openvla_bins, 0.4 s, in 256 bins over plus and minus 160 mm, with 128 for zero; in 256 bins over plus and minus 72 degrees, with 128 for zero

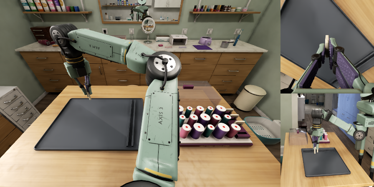R -265 -14 543, -1 79 62, 75 -40 52, 7. Base. Camera 474, 0 -78 -63

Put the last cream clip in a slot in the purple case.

215 140 109 126 152 149 0 128 128 128
